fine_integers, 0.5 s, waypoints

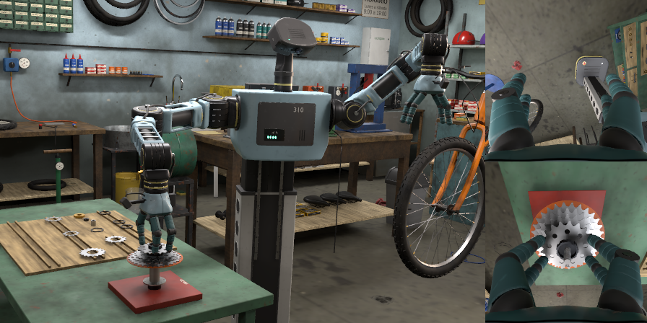R 538 -441 137, 0 1 -100, -92 -38 -1, 60, tips 19 -37 131, 19 38 131, -19 39 131, -19 -37 131. L 353 369 444, 0 0 -100, 0 -100 0, 112, tips 19 66 131, 19 -66 131, -19 -66 131, -19 66 131. Base. Camera 1918 -508 595, -96 20 -17, 19 98 4
53821,-44128,13658,-26046,17411,0,5969,1860,-3742,13097,1857,3848,13096,-1857,3881,13113,-1857,-3747,13120,35257,36853,44414,31408,-6,-28,11170,1857,6606,13107,1857,-6609,13104,-1857,-6610,13103,-1857,6606,13105,0,0,0

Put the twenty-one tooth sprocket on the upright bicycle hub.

53799,-44157,12790,-26045,17407,-4,6809,1860,-4302,13097,1857,4297,13096,-1857,4279,13114,-1857,-4306,13121,35202,36851,44422,31399,-5,-25,11170,1857,6606,13107,1857,-6609,13104,-1857,-6610,13103,-1857,6606,13105,-8,-20,-2
